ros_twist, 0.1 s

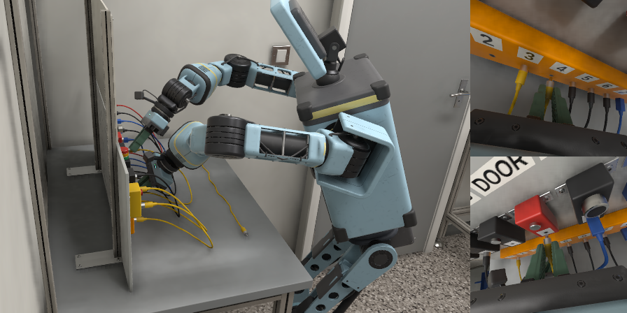R 651 113 223, 53 45 -72, 39 -88 -26, 12. L 635 148 92, 68 8 -73, 39 -88 27, 12. Base. Camera 296 1383 848, 4 -90 -44, -99 -7 7

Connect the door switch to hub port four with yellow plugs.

right_twist: {linear: {x: 0.038, y: 0.018, z: 0.002}, angular: {x: 0.00, y: 0.00, z: 0.00}}
right_gripper: {position: 0.000}
left_twist: {linear: {x: 0.045, y: 0.020, z: -0.002}, angular: {x: 0.00, y: 0.00, z: 0.00}}
left_gripper: {position: 0.000}
cmd_vel: {linear: {x: 0.000, y: 0.000}, angular: {z: 0.00}}
